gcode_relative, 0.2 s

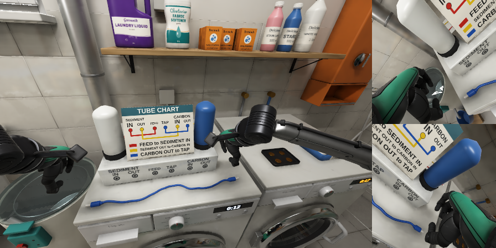R 476 -244 116, 1 -17 -98, 100 0 1, 17, tips 17 24 106, 17 69 108, 6 43 74, -10 40 66, -21 39 59. L 476 244 115, 0 17 -99, -100 0 0, 17, tips 17 -24 106, 17 -69 107, 6 -44 74, -10 -40 66, -21 -39 60. Base. Camera 156 -19 451, 84 -19 -50, -21 -98 3

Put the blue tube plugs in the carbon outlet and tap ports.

T1 G91 G1 X0.0 Y0.0 Z0.0 A0.0 B0.0 C0.0 S17.6
T2 G91 G1 X0.0 Y0.0 Z0.0 A0.0 B0.0 C0.0 S17.7
